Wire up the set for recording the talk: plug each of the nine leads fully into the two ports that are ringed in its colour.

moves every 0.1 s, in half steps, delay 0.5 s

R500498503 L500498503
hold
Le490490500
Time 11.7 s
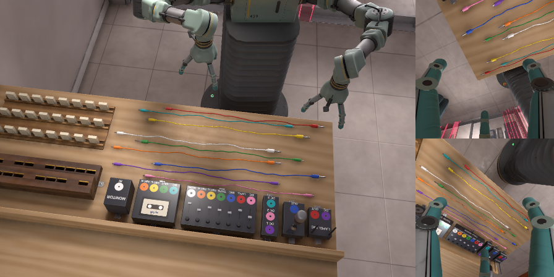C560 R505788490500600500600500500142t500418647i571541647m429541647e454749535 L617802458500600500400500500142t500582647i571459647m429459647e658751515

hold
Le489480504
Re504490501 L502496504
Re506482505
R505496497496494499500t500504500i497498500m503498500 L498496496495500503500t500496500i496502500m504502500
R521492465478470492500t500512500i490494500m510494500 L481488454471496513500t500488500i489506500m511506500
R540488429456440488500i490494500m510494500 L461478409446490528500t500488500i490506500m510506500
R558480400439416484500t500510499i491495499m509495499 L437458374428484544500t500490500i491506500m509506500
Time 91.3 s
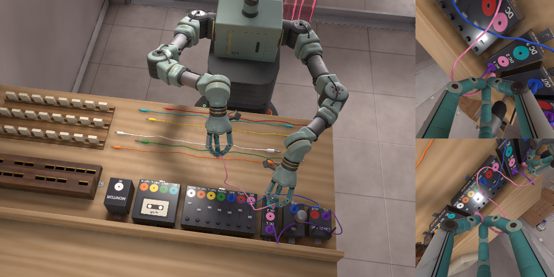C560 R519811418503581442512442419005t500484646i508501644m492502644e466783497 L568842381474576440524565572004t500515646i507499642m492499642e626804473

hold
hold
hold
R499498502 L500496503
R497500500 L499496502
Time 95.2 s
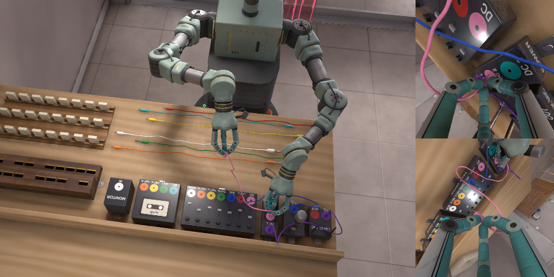C560 R523807417505576435503435424005t500484646i508501644m492502644e467782496 L568858380472572437522569569008t500515646i508494643m491493644e629816473

R538524495 L502482501i513496505m489497504
R549530496 L502464510i509497503m494498502
R558534498 L511446527i501500500m499500500
R567538500 L520436545501502498500i497501499m502501499
R572546497 L542434562509514486500i496501499
R578550493 L562444579517526473500
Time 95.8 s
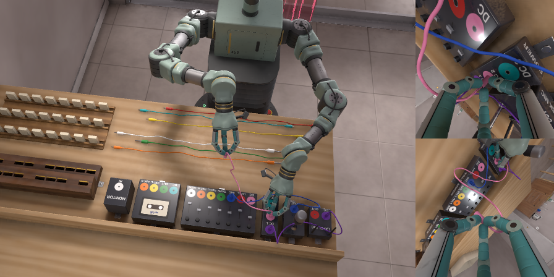C560 R524808417505576435503435424005t500484646i508501644m492502644e468782496 L568860381472573438523568570017t500517646i513492645m487492646e628816473

R577552491 L582462590523540459500m501500500
R575552486 L592478596529548451500m501500500
R564550475 L598488598531552446500
R551548462 L600492599533554444500
R530546447 L600494599533556444500
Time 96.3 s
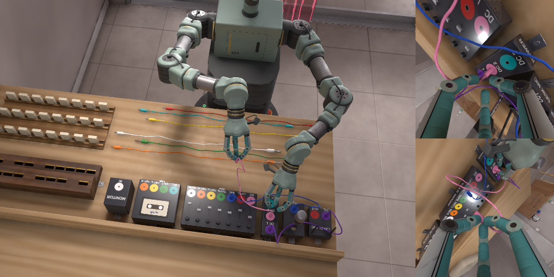C560 R535815415505576435503435424005t500484646i508501644m492502644e476785492 L571851385472574439524567570023t500518646i518490647m483491647e634810474

R515542440 L600496599534556442500
R502542440 L600496599534556442500
R496542448 L600496599534554442500
R494544457 L600496599534554442500
R494544467 L599496601534554442500
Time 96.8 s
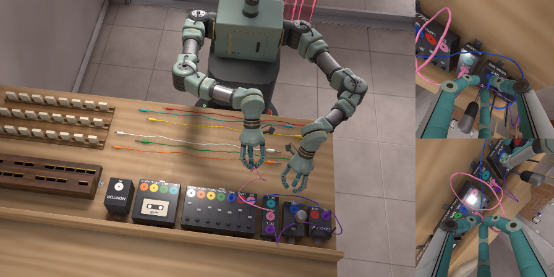C560 R549826411504576436503435424005t500484646i508501644m492502644e489791488 L589846403483590459562542567021t500518646i517491647m484491647e645801480

R495548478 L599496601534554442500
R496550489 L597498599533554444500
R497552495 L595498595531552446500
R497550497 L589498590529548449500
R496544499 L575498576525540456500
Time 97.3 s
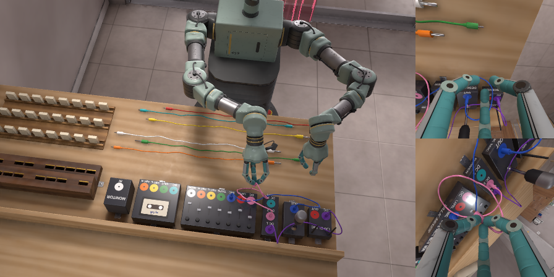C560 R551835399505576436503436424005t500484646i508501644m492502644e497799486 L610847421508598481591501542021t500518646i517491647m484491647e653795485

R497536500 L557498559521530465500
L535498539513520477500
R497512503
R497502503 L505498509504504495500
hold
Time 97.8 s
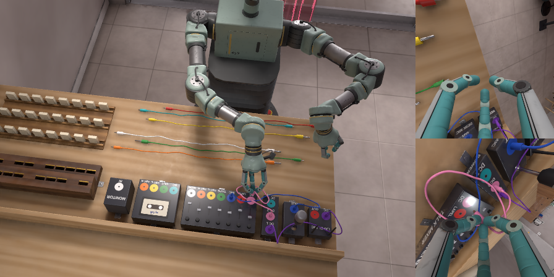C560 R550845396505576435503435424005t500484646i508501644m492502644e499806485 L630846440539592491592461505021t500518646i517491647m484491647e660790491

hold
hold
hold
hold
L496496502
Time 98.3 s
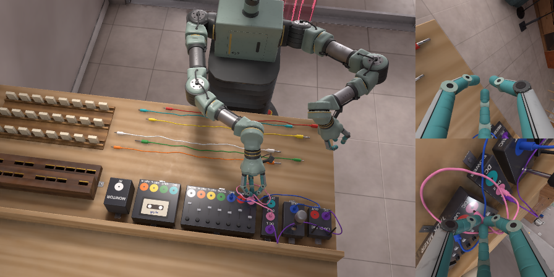C560 R550850395505576435503435424005t500484646i508501644m492502644e499809485 L638847447552585492584447488021t500518646i517491647m484491647e663789494

R496494505
hold
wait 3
R499502502487502500500
R500508503480502499500
R501516506480502499500
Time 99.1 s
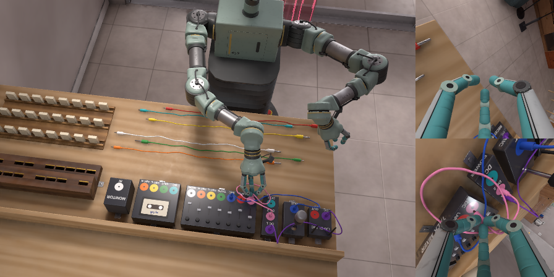C560 R550850395505576435503435424005t500484646i508501644m492502644e499809485 L638847447552585493584447488021t500518646i517491647m484491647e663788494

R502516507486500499500
R501516506e497510500
R500512503
R497508500
R496504499
R496506502
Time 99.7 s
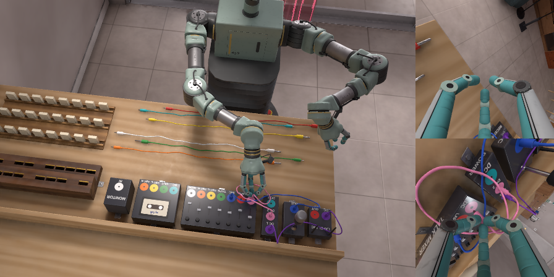C560 R550851395504572431502431428005t500484646i508501644m492502644e496811485 L638847447552585493584447488021t500518646i517491647m484491647e663788494

R498510506
R498510509
Ri491498495
Ri491497495
Rm509496495
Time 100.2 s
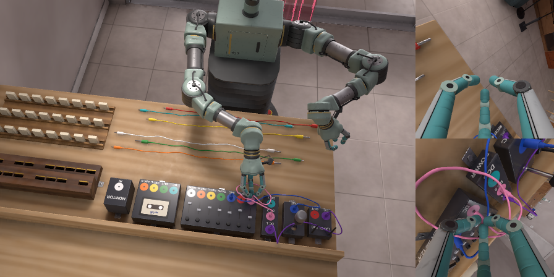C560 R550854395504569428502428431005t500484646i508501644m492502644e495812485 L638847447552585493584447488021t500518646i517491647m484491647e663788494

hold
hold
R499498502
R500492500
R500484500
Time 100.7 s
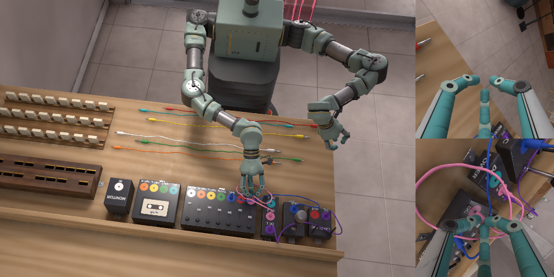C560 R550855395504569427502427431005t500484646i508503644m493504644e494812485 L638847447552585493584447488021t500518646i517491647m484491647e663789494

R500480500
R499476502
R497480503
R497484503
hold
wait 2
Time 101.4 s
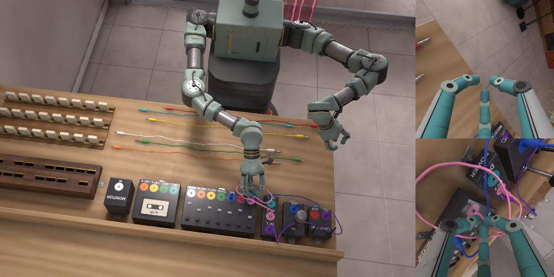C560 R550853395504569428502428431004t500484646i508501644m493502643e495812485 L638847447552585493584447488021t500518646i517491647m484491647e663789494

R498498506490504502500
R498500509479506504500
R498506512479506504500
R500512510
R499512507
R497512503
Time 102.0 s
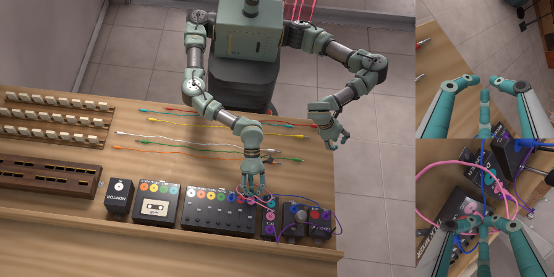C560 R550851395504569428502428431004t500484646i508501643m493501643e495810485 L638847447552585493584447488021t500518646i517491647m484491647e663788494

R497508500
R496506499
R496506502
R498510506
hold
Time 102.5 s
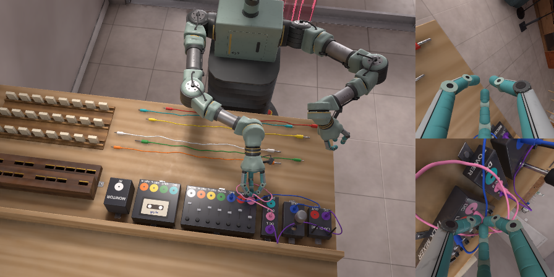C560 R550853396501562421502421438004t500484646i508501643m493501643e493813485 L638847447552585493584447488021t500518646i517491647m484491647e663788494

R498508506
hold
R497506503
hold
hold
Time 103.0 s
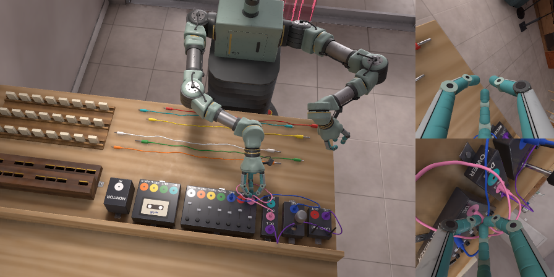C560 R550854395501562421502421438005t500484646i508501644m493502643e493814485 L638847447552585493584447488021t500518646i517491647m484491647e663788494

R496512505
R498518506
R497524507
R498530509
R497532507
R497534507
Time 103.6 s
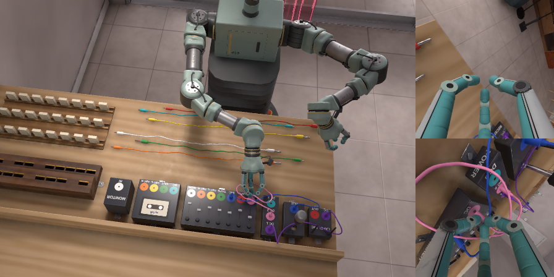C560 R550855396501561421502421439005t500484646i508503644m493503644e493814485 L638847447552585493584447488021t500518646i517491647m484491647e663789494

R498532506
hold
hold
hold
R497526503
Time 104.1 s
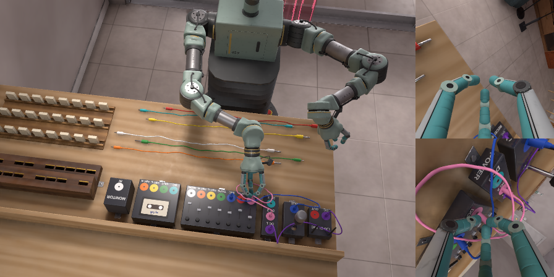C560 R550857397501560420502420440009t500484646i508508645m492508645e493816485 L638846448552585493584447488021t500518646i517491647m484491647e663789494

R496528505
R496528505
R496530505
hold
hold
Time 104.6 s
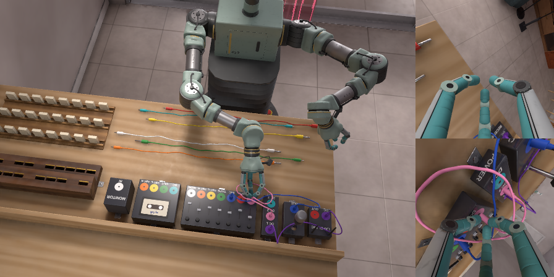C560 R550858397501560420502420440013t500484646i509510646m491510646e492817485 L638846448552585493584447488021t500518646i517491647m484491647e663789494

R497528503
hold
hold
R497530503
R498532506
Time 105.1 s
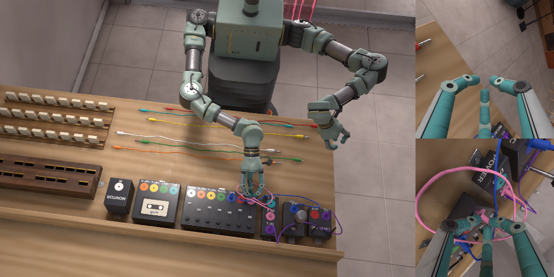C560 R550858397501559420502420441015t500484646i509512646m491512646e492817485 L638846448552585493584447488021t500518646i517491647m484491647e663789494

R498534506
R497522503t500495503
Rt500487507
Rt500480509
Rt500473510
Rt500468510
Rt500463509
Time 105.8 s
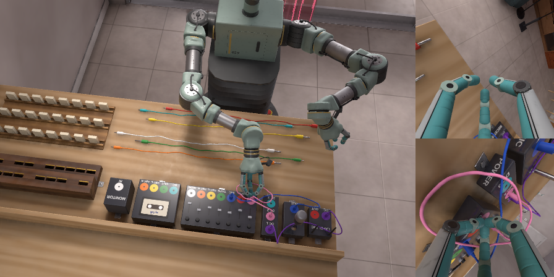C560 R550861398501561421502421439000t500492642i506503643m494503643e492818485 L638847447552585493584447488021t500518646i517491647m484491647e663789494

R497500500500500500500t500460508
Rt500462507
Ri492498496
Rt500470504m508499496
Rt500477503
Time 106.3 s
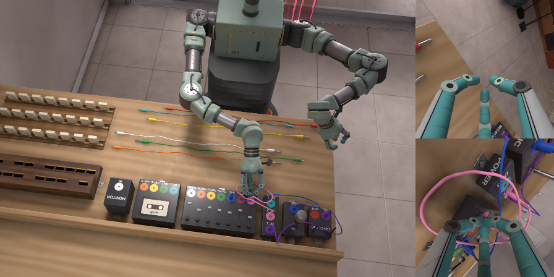C560 R550860398501561421502421439000t500489645i506502643m494502643e492818485 L638846448552585493584447488021t500518646i517491647m484491647e663789494

Rt500491502i500503501m500503501
R498508506507500501500t500501500i512509504m488509504
R499492502514498501500
R500478500520498501500
R500472497526498500500t500495502i503502501m497503501
